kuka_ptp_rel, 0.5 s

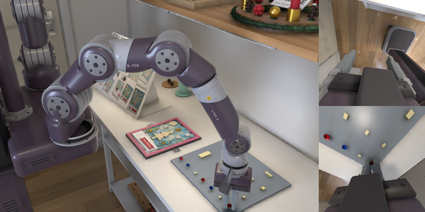R joints 40 43 28 78 1 30 -87, 396 -469 807, 0 1 -100, 71 -70 0, 11. L joints 79 6 34 121 0 19 -80, 110 447 902, 0 -1 -100, 0 -100 1, 94. Torso joints 692. Base. Camera -91 -960 1495, 42 77 -48, 87 -49 -3

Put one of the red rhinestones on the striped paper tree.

R: PTP_REL {A1 -2.13, A2 -4.93, A3 0.94, A4 4.27, A5 -0.02, A6 -0.30, A7 2.14}
R: GRIP(0.0)
L: PTP_REL {A1 -0.01, A2 0.07, A3 0.00, A4 -0.07, A5 -0.01, A6 0.02, A7 0.02}
